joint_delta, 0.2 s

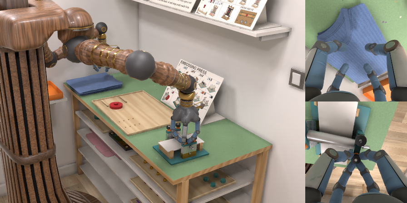R joints 94 97 -116 119 84 -63 158, 444 -571 117, 0 0 -100, -69 -72 0, 20, tips 0 -22 179, 20 4 178, -5 17 177, -17 5 177. L joints 62 48 -58 93 44 -116 98, 665 507 137, 0 0 -100, 0 -100 0, 70, tips 0 45 179, 45 0 179, 0 -45 179, -45 0 179. Torso joints 372. Base. Camera -705 -1751 1030, 57 71 -40, 78 -62 1

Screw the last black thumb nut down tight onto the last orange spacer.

R499500502500500500502486t500502499i498500499m500498499r502498499 L500500500500500500500499t500500500i500500500m500500500r500500500 B500500500
